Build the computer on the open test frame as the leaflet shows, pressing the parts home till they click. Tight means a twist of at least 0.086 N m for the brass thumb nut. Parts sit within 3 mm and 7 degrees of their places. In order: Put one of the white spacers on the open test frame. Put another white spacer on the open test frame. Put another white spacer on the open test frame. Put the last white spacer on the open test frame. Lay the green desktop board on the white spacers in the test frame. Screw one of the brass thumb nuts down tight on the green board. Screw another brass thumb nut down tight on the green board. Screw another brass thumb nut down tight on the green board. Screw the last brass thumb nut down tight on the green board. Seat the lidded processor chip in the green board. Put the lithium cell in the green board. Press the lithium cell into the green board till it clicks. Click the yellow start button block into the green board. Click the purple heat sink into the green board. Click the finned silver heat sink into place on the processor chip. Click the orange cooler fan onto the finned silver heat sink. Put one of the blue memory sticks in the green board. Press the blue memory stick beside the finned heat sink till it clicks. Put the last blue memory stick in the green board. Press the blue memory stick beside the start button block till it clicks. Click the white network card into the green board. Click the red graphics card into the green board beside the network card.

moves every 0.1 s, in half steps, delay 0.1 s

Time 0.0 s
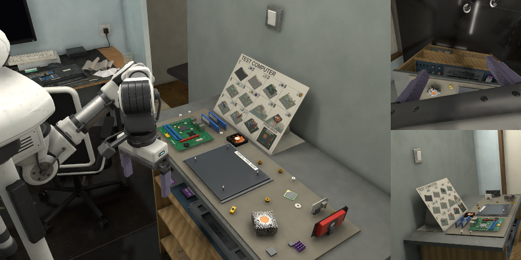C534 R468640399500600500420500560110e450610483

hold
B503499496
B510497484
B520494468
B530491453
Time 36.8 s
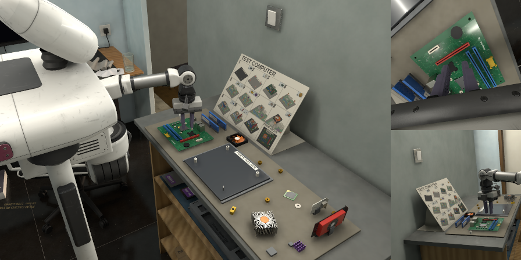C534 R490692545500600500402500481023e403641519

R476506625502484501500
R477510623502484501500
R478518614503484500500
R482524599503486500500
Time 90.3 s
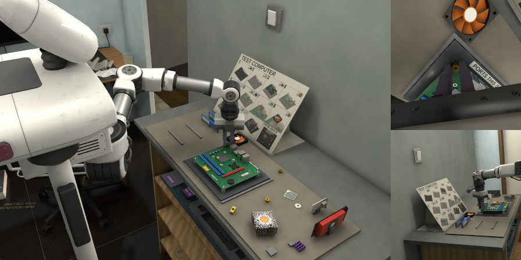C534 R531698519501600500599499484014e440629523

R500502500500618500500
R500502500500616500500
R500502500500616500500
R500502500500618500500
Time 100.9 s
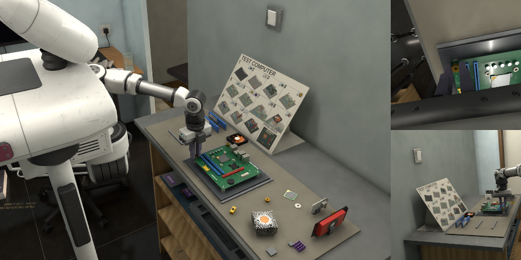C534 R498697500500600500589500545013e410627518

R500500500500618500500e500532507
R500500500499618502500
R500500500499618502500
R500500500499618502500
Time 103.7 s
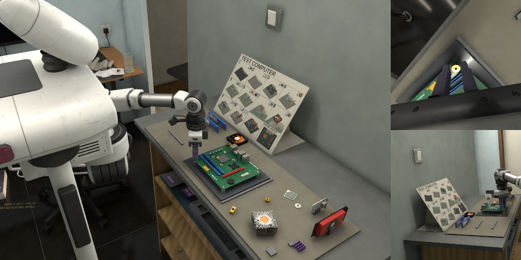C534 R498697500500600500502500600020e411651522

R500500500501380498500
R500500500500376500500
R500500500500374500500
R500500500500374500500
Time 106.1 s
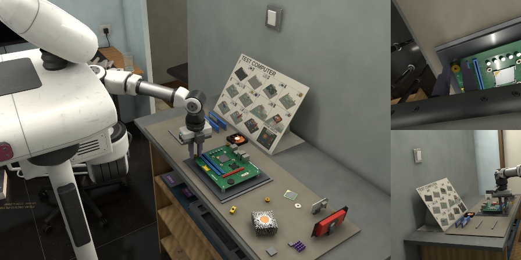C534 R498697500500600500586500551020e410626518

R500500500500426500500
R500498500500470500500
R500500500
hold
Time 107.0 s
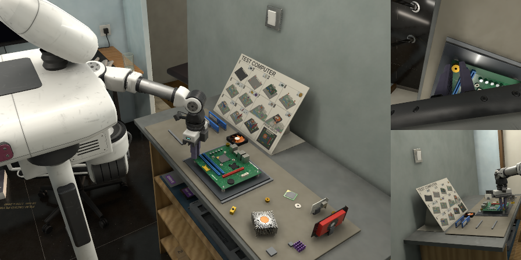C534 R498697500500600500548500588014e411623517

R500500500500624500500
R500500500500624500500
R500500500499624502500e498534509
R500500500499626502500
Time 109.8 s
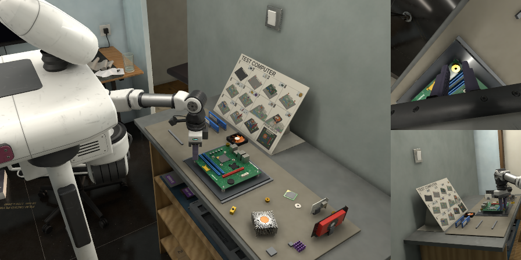C534 R498697500500600500504500600024e411651522

R500500500501450498500
R500500500501404498500e497494500
R500500500500380500500
R500500500500376500500
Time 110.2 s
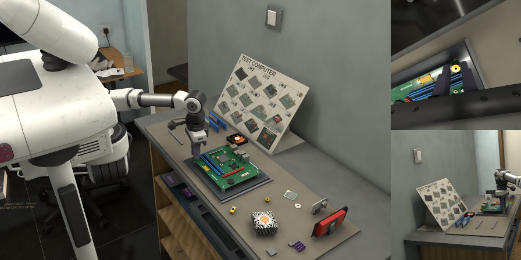C534 R498697500500600500460500591020e411650522

R500500500500374500500
R500500500500374500500e498488499
R500500500500374500500
R500498500500376500500
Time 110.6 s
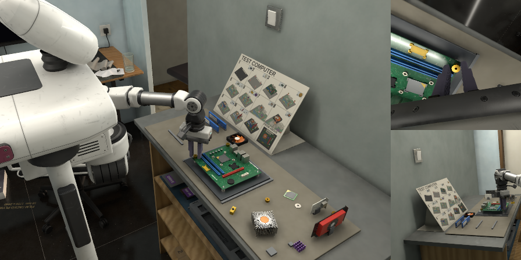C534 R498697500500600500403500525020e411648522

R500498500500376500500e498484499
R500500500500376500500
R500502500500374500500
R500502500502374501500e500488500
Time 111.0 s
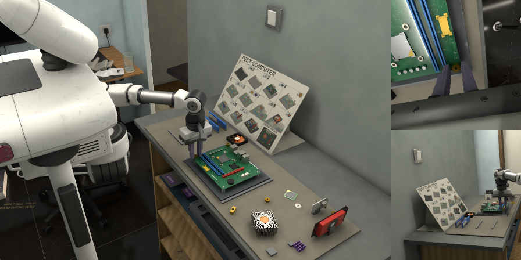C534 R498697500500600500420500440020e410644522

R500500500502374501500
R500498500501376498500
R500500500501376498500
R500500500500376500500
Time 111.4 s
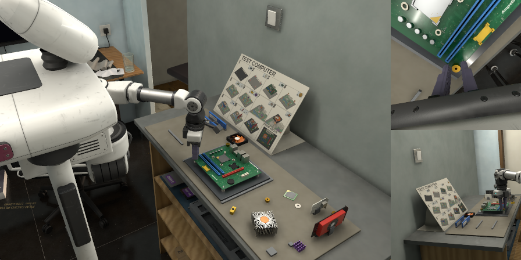C534 R498697500500600500497500400020e410641521

R500500500500374500500
R500500500500374500500
R500500500500376500500
R500500500500376500500e501480496
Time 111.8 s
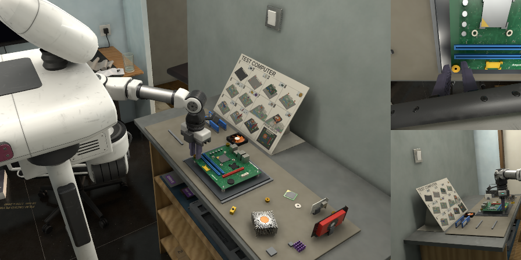C534 R498697500500600500577500436020e410636520

R500500500502374501500
R500500500502374501500
R500498500501376498500
R500498500501376498500e498474493
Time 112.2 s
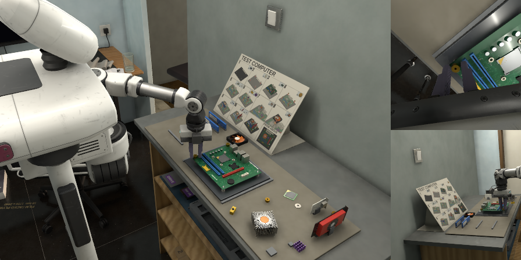C534 R499697500500600500598500520020e410630519

R498500499500376500500
R500500500500384500479
R499500502500424500500
R500500500500470500500
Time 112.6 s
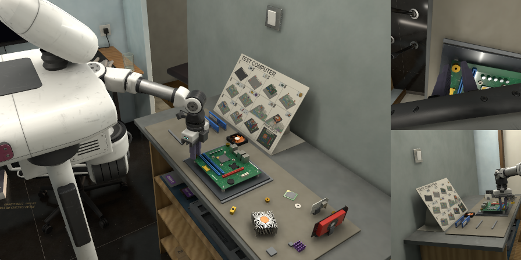C534 R498697500500600500551500586020e410624518

hold
hold
hold
R500500500500550500500
R500500500500600500500e498532509
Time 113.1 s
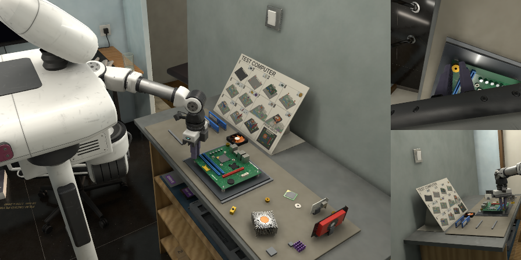C534 R498697500500600500546500589014e411623517

R500500500500622500500
R500500500499624502500
R500500500499626502500
R500500500499626502500
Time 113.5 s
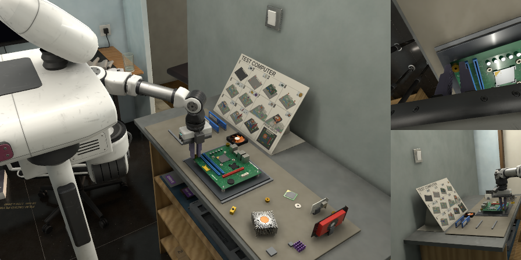C534 R498697500500600500595500530014e410629519

R500500500500624500500e498532506
R500500500500624500500
R500500500499624502500
R500500500499626502500
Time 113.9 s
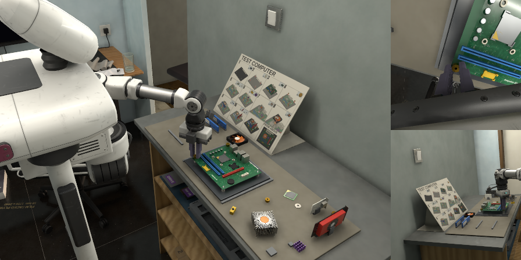C534 R498697500500600500583500444014e410635520

R500500500500626500500
R500500500498624499500
R500500500498624499500e500528503
R500500500500626500500
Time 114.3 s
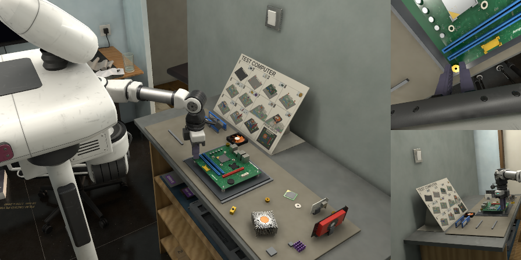C534 R498697500500600500508500400014e410639521

R500500500500626500500
R500500500500624500500
R500500500500624500500
R500500500499626502500e503520502
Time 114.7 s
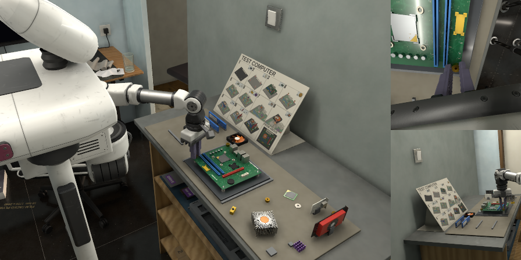C534 R498697500500600500427500432014e410644521

R500500500499626502500
R500500500500624500500
R500500500500624500500
R500500500500626500500
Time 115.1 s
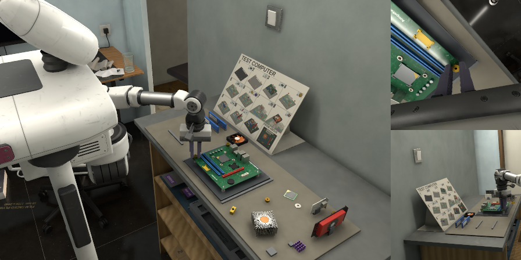C534 R498697500500600500401500514014e410647522

R500500500500626500500
R500500500500624500500
R500500500500624500500
R500500500500618500510
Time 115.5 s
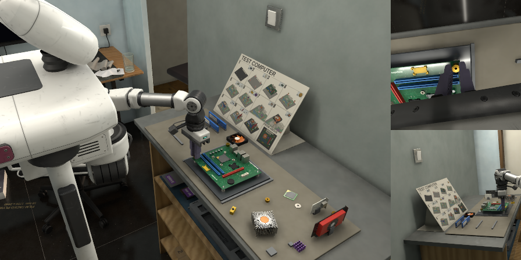C534 R498697500500600500450500586014e411650522

R500500500500576500507
R501500498500530500500
hold
hold
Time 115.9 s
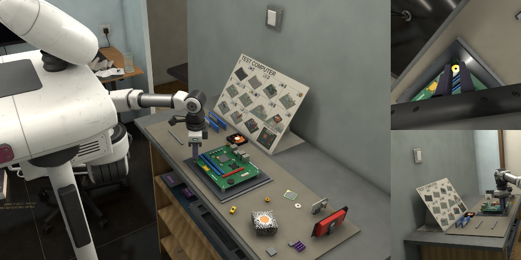C534 R498697500500600500504500600018e411651522

hold
R499500502500490500500
R499500502500450500500e498498499
R500500500500404500500
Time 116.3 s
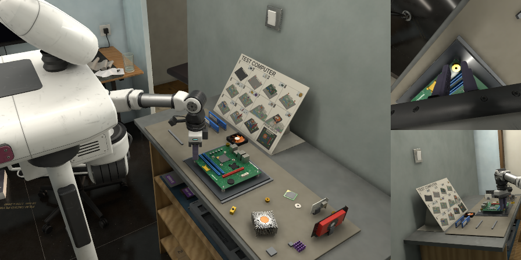C534 R498697500500600500501500600021e411651522

R500500500500380500500
R500502500500376500500
R500498500500376500500
R500498500500376500500
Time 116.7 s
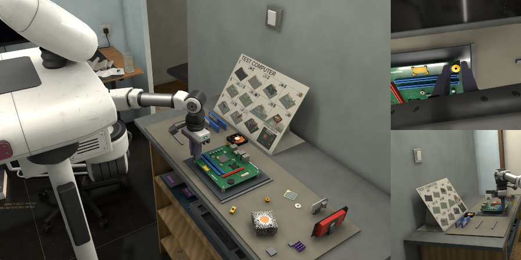C534 R498697500500600500431500573021e411649522

R500500500500374500500e498488499
R500500500500374500500
R500500500500376500500
R500498500500376500500e498484499
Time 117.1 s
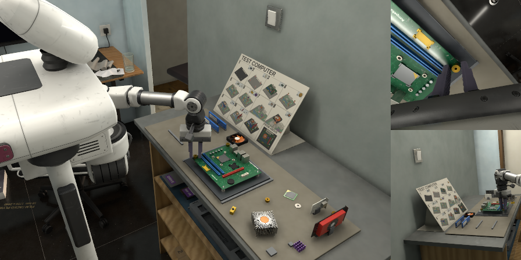C534 R498697500500600500400500492021e410646522

R500500500500374500500
R500500500500374500500
R500500500500376500500e498486499
R500500500502376501500
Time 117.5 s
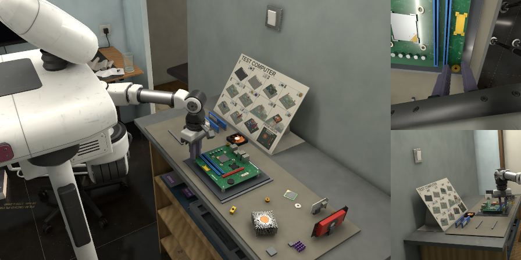C534 R498697500500600500445500417021e410642521

R500500500502376501500
R500500500501374498500
R500500500501374498500
R500500500500376500500
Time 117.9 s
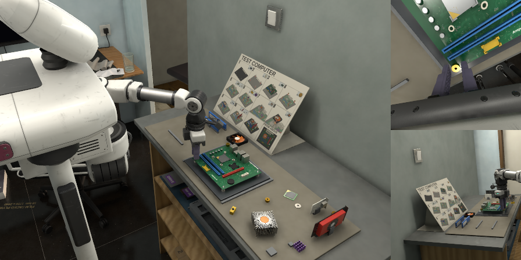C534 R499697500500600500530500405021e410638521

R500500500500376500500e500484497
R500500500500374500500
R500500500500374500500
R500500500500376500500
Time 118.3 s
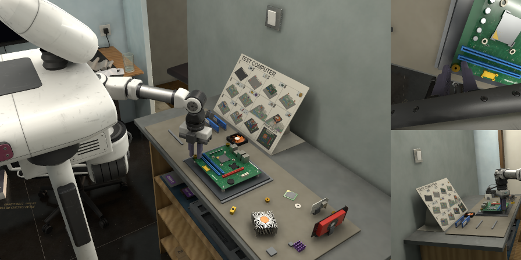C534 R498697500500600500593500465021e410634520

R500500500502376501500
R499500502502376501500
R500500500501374498500e502470491
R500500500501382498479
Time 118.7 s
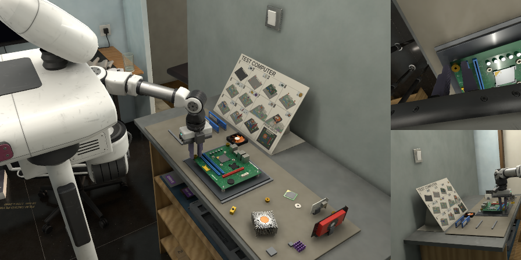C534 R499697500500600500586500551021e411627519

R500500500500426500500
R500500500500472500500
hold
hold
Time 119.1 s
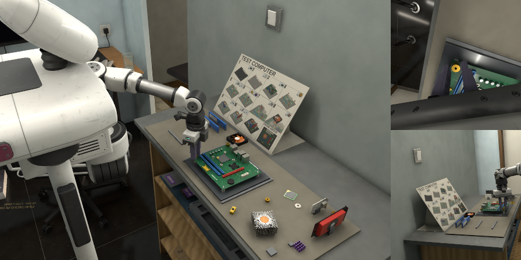C534 R498697500500600500546500589021e411623518

hold
hold
hold
R500498500500548500500
R500498500499598502500e498532509
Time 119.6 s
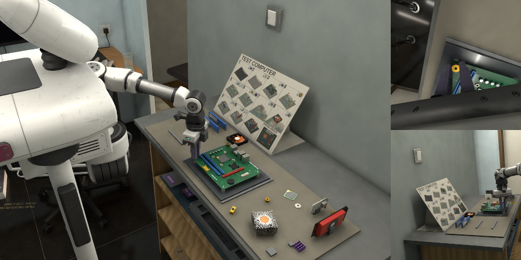C534 R498697500500600500549500587014e411623518

R500498500499624502500
R500498500500626500500
R500498500498624499500
R500498500498624499500
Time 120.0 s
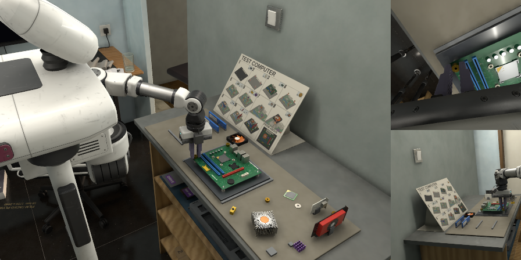C534 R498697500500600500598500519014e410630519

R500498500500624500500
R500498500500626500500
R500498500500626500500e501530506
R500498500499624502500
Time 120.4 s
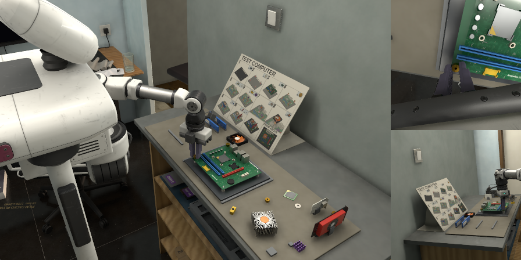C534 R498697500500600500576500435014e410635520

R500498500500624500500
R500498500500626500500
R500498500500626500500
R500498500499624502500
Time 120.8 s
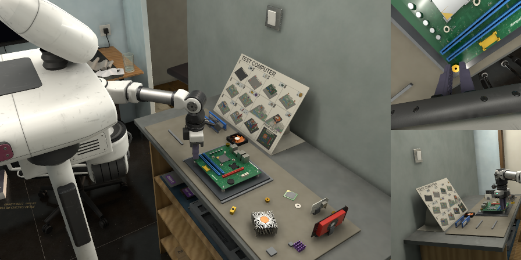C534 R498697500500600500497500400014e410640521

R500498500499624502500e505526504
R500498500500626500500
R500498500498626499500
R500498500497624500500
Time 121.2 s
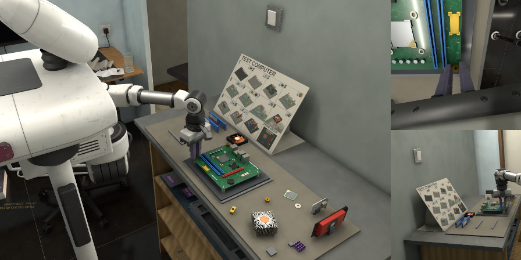C534 R498697500500600500420500440013e410645522

R500498500499624502500
R500498500500626500500
R500498500500626500500
R500498500500624500500
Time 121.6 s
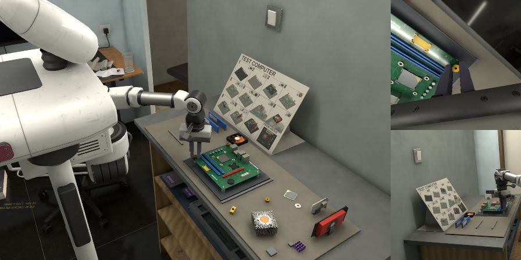C534 R498697500500600500403500526013e411648522

R500498500500624500500
R500498500500626500500e504516501
R500498500499626502500
R500498500499616502510
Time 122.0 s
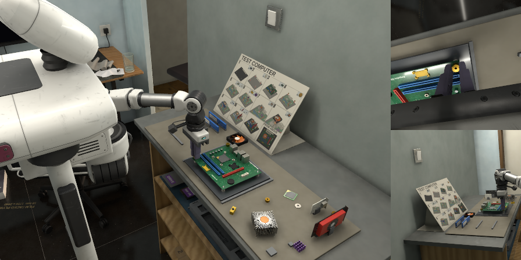C534 R498697500500600500460500592013e411650522

R500498500500574500507
R500498500501530498500
R500500500500506500500
R500500500500492500500
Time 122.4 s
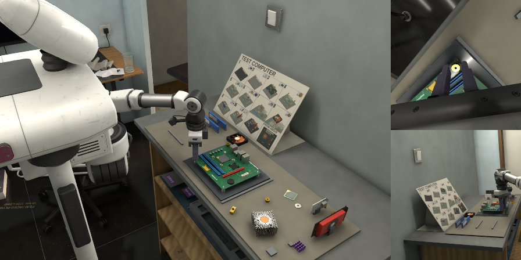C534 R498697500500600500504500600020e411652522

R500500500500452500500
R498500499500408500500
R500500500500386500500e497492500
R500500500500382500500
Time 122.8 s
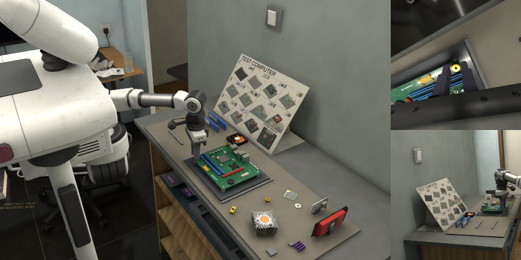C534 R498697500500600500461500592020e411651522

R500500500500380500500
R500500500500380500500
R500500500500382500500
R500500500500382500500e498490499
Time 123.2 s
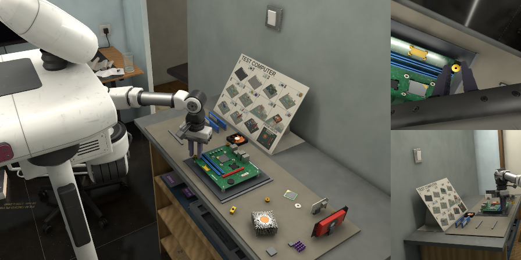C534 R498697500500600500405500531020e411648522

R500500500500380500500
R500500500500380500500
R500500500502380501500e500484500
R500500500502382501500
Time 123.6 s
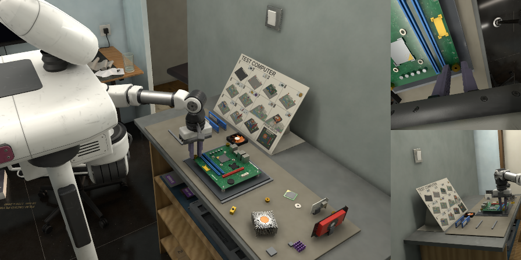C534 R498697500500600499414500448020e410645522

R500500500501382498500
R500500500501380498500
R500500500500380500500
R500500500500380500500
